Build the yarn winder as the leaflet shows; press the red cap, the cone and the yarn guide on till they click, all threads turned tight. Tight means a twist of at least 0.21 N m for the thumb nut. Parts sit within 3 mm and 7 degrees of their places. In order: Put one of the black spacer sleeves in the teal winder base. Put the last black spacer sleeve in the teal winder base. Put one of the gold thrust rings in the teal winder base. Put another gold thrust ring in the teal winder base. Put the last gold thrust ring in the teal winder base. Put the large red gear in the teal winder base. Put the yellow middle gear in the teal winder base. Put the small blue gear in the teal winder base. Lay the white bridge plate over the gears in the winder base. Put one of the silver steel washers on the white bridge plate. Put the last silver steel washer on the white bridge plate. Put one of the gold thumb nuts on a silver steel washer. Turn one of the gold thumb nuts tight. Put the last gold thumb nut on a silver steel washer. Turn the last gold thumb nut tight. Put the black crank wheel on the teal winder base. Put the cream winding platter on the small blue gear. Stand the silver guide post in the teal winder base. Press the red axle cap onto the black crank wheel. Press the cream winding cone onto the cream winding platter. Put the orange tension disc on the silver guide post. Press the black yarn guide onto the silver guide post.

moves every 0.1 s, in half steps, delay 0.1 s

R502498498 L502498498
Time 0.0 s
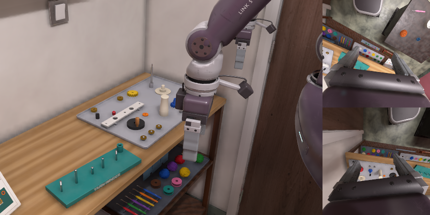C528 R577611548500600500473500404094e601502508 L522605407500600500473500404094e567496391

B502498504
B506492513
B512484526
B519477538
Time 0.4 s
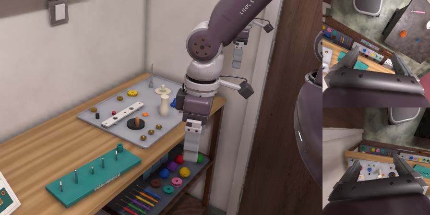C528 R574610548500600500475500403094e599502510 L522605406500600500476500403094e567496392

B525471549
B529465559
B533461567
B536459572
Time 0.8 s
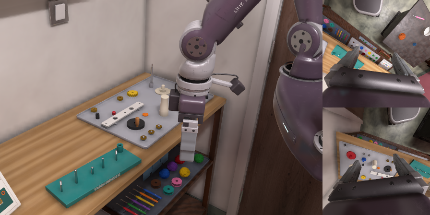C528 R551611554500600500488500401094e580502519 L519605406500600500489500401094e565496398

B538457575
B538457575
B537458573
L501500496 B534460569
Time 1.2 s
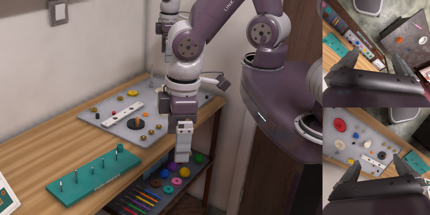C528 R506611556500600500513500401094e548502528 L512605405500600500514500401094e560496407

R503496494 B531464562
B526469553
B521475543
B515482531
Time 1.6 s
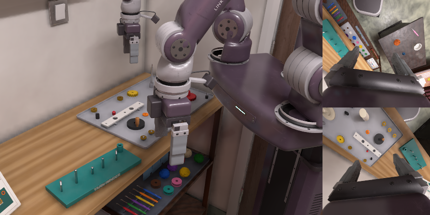C528 R475611550500600500531500405094e520502530 L508605402500600500532500405094e555496413

B508489518
hold
hold
hold
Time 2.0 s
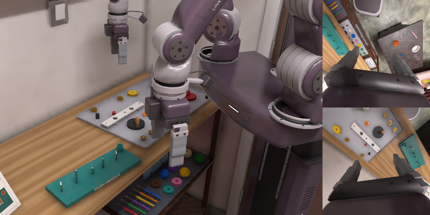C528 R468611548500600500535500406094e511501530 L507605401500600500536500407094e553496415

hold
hold
hold
hold
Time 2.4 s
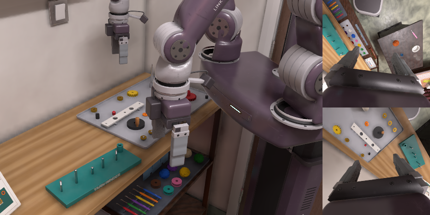C528 R468611548500600500535500406094e510502530 L507605401500600500536500407094e552496415

hold
hold
R502504498e500508500 L502506498e500508500
R500520498e500522500 L500520500e500522500
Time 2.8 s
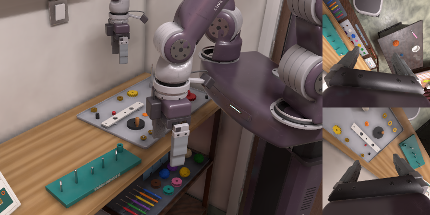C528 R468611548500600500535500406094e511502530 L508605401500600500536500407094e553496415

R502536500e500536500 L502536500e500536500
R502546500e498544502 L502546498e496544499
R502550500e495548503 L502550498e494546497
R502546498e498544502 L502546498e496544499
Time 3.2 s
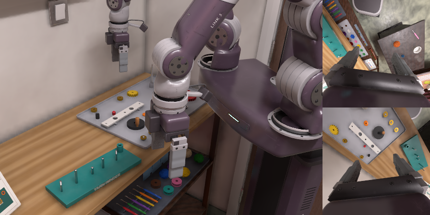C528 R468620548500600500535500406094e510509530 L507614401500600500536500407094e552503415

R504538499e500540500 L504540501e500542500
R504536499e502538500 L504538501e502540500
R504536501e500540500 L504538499e500540500
R502530500e504538499 L502530498e504538501
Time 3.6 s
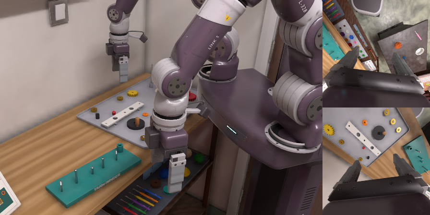C528 R468629548500600500535500406094e510518530 L508624401500600500536500407094e552513415

R500516498e507524497 L500516498e508526502
R502502498
hold
hold
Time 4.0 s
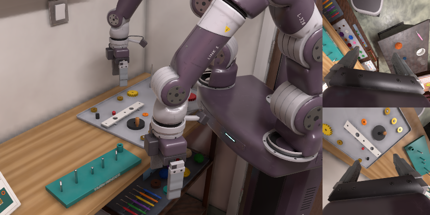C528 R468632548500600500535500406094e511523530 L507627401500600500536500407094e553518415

hold
R517506516500506500500
R536516535500514500500
R554534557500524500500 L504498501
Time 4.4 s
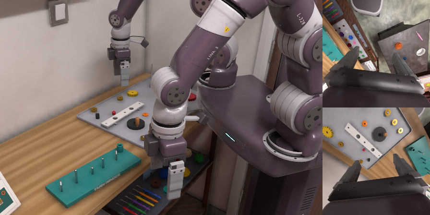C528 R469633549500600500533500406094e511523531 L507627401500600500536500407094e552518415

R567550572500534500500
R574560580502538500500
R574562580502538500500
R575562578502538500500
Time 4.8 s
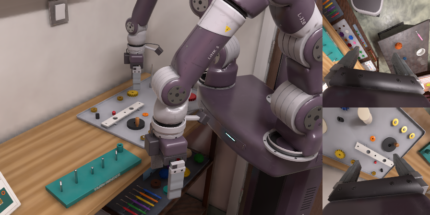C528 R482643564500600499511499401094e512527542 L507627401500600500536500407094e553518415

R575564578502538498500
R575564578502538498500
R575564578502538498500
R571562575502536500500
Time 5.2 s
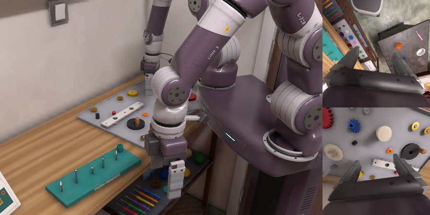C528 R500659583500600499479499402094e516537558 L507627401500600500536500407094e553518415

R566560570502532500460
R551548553504524499460
R534532533502514498460
R517516516502506498477
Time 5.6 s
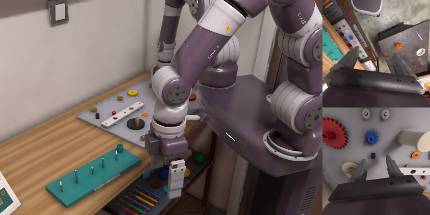C528 R512671596500600499460499409052e522549572 L508627401500600500536500407094e553518415

hold
hold
hold
hold
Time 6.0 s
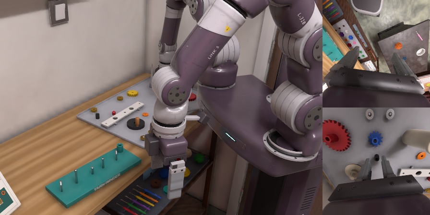C528 R513673597500600500458500409031e523551574 L507627401500600500536500407094e553518415

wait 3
R502496498
hold
hold
R500498498
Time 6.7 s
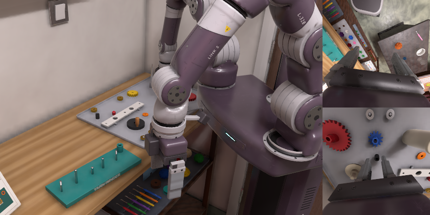C528 R513672597500600500458500409031e524551574 L508627401500600500536500407094e553518415

hold
R500500498
R501518496
R501534496
R501532496
R500518498
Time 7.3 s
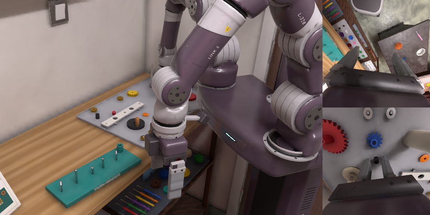C528 R513677597500600500458500409031e523554575 L507627401500600500536500407094e553518415

R502506498
R502500498
hold
R500498498500500500469
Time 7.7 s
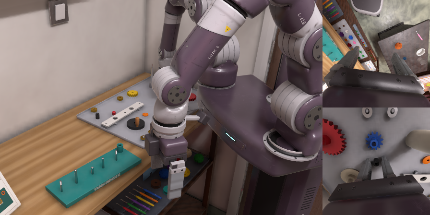C528 R513679597500600500458500409031e522556576 L508627401500600500536500407094e553518415

hold
hold
hold
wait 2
R502478500
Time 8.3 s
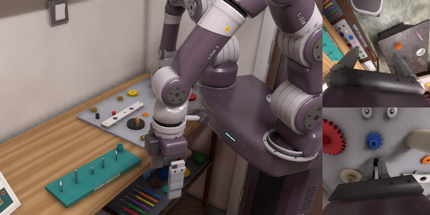C528 R513679597500600500458500409015e522556576 L508627401500600500536500407094e553518415

R500452498
R498424489
R492406478
R475410450
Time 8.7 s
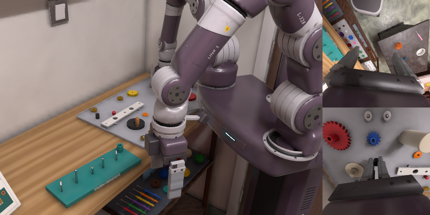C528 R512667596500600501458501409015e523548572 L508627401500600500536500407094e552518415

R460430421
R452454403
R447474394
R446488390
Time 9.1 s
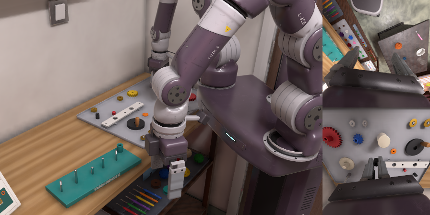C528 R505655581500600501458501409015e521534557 L508627401500600500536500407094e553518415

R446496390
R446500390
R446500388
R446500388
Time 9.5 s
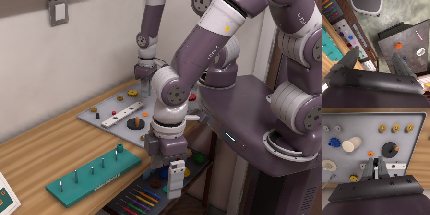C528 R493653558501600501458501409015e512531543 L507627401500600500536500407094e553518415

R446502390
R446502390
R446502390
R446502388
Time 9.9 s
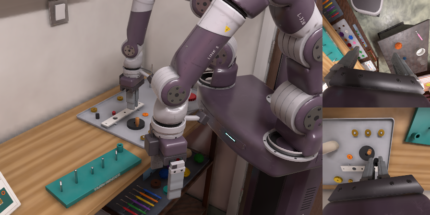C528 R479654532501600501458502409015e504531527 L507627401500600500536500407094e553518415

R446502388
R446500390
R446502390498498502500
R446502390
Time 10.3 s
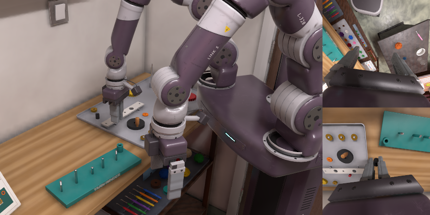C528 R469654511501600501458501409015e498534511 L507627401500600500536500407094e553518415

R446502390
R446502390
R446502390
R446502390
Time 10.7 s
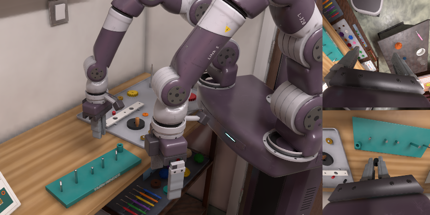C528 R455655485501600501459501409015e494539497 L507627401500600500536500407094e553518415

R446504390
R446508390
R446514392
R450524399
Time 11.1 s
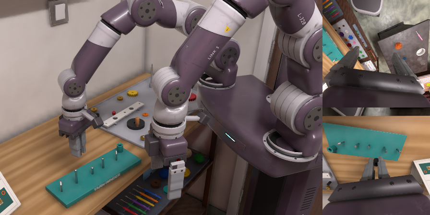C528 R445656464501600501459501409015e489550484 L507627401500600500536500407094e553518415

R458532412
R473536442
R487532471
R496518491
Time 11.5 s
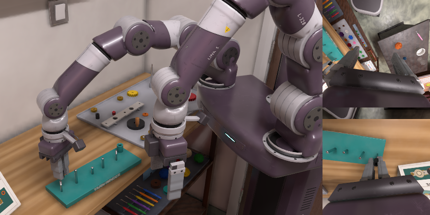C528 R436663445501600501459501409015e485566474 L507627401500600500536500407094e553518415

R500506498
hold
hold
hold
hold
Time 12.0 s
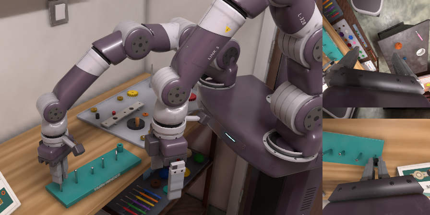C528 R435665445500600500459500409015e485569474 L507627401500600500536500407094e553518415

R502498502
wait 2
R502498502
R501498504
R501498506
R501496506
hold
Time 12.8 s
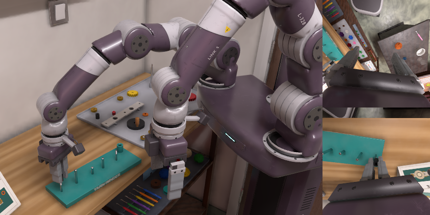C528 R435665445500600500459500409015e485569474 L507627401500600500536500407094e553518415

R502502500
R502508500
R502510500
R500508502
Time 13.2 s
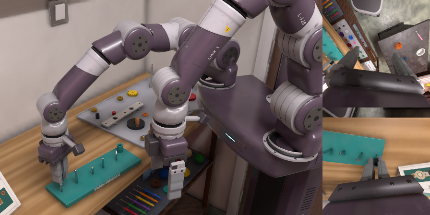C528 R435665446500600500459500409015e485569474 L507627401500600500536500407094e553518415

R502508500
R502508500
R502510500
R502510502
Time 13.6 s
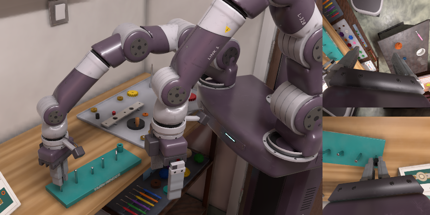C528 R435668445500600500459500409015e484571474 L507627401500600500536500407094e553518415

R502508502
R502508500
R502508500
R502508500
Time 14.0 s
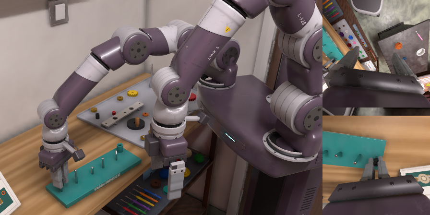C528 R435670446500600500459500409015e484573474 L507627401500600500536500407094e553518415

R502508502
R502508502
R502508500
R502508500
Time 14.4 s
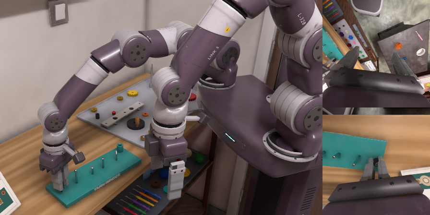C528 R435672446500600500459500409015e484575474 L507627401500600500536500407094e553518415

R502508500
R502510500
R502510500
R502508500
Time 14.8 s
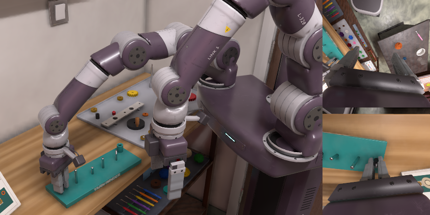C528 R435675446500600500459500409015e483576473 L507627401500600500536500407094e553518415

hold
hold
R502500502500500500510
R502496502
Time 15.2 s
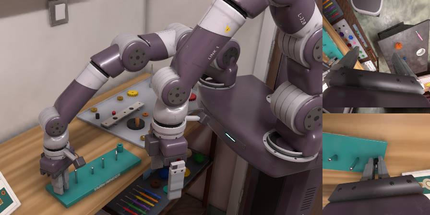C528 R435676446500600500459500409015e483577473 L508627401500600500536500407094e553518415

R502480500
R504460503
R503434517
R505420536
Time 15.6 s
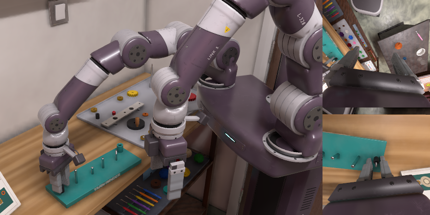C528 R435672446500600500459500409025e484574474 L507627401500600500536500407094e553518415

R507432571
R510460604500500500506
R511484620
R513500625
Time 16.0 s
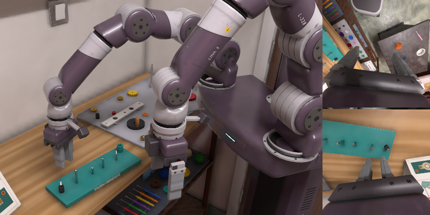C528 R436659460499600500459499409031e485557483 L508627401500600500536500407094e553518415

R513510625
R513514623
R513516623
R513516625
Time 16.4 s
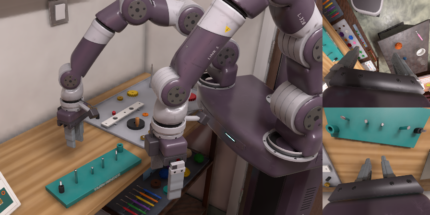C528 R438660486499600499459499409031e484552497 L507627401500600500536500407094e553518415

R513518625
R513518623
R513518623
R513518623
